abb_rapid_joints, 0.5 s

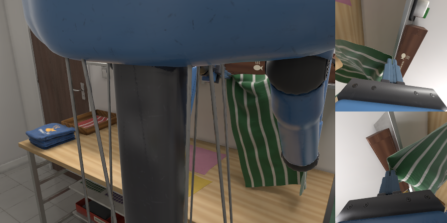R joints 3 32 144 15 -105 -74, 567 -187 596, 92 20 -32, -36 22 -91, 2. L joints -13 18 146 4 -94 -86, 545 96 525, 90 -27 -35, 36 -1 93, 2. Torso joints 799. Base. Camera -512 -288 724, 81 51 -30, 53 -85 -2
T_ROB_R: MoveAbsJ [3.2,31.7,144.3,15.2,-105.1,-74.3], vmax, fine, tool0;
T_ROB_R: g_MoveTo 2.2;
T_ROB_L: MoveAbsJ [-12.7,17.8,145.8,3.7,-94.2,-85.9], vmax, fine, tool0;
T_ROB_L: g_MoveTo 1.9;
Set_torso [799.5];
Set_base [0.0,0.0,0.0];

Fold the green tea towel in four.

T_ROB_R: MoveAbsJ [-1.7,31.2,144.3,2.5,-103.6,-66.7], vmax, fine, tool0;
T_ROB_R: g_MoveTo 0.9;
T_ROB_L: MoveAbsJ [-16.3,26.0,144.0,-9.9,-98.6,-87.2], vmax, fine, tool0;
T_ROB_L: g_MoveTo 0.0;
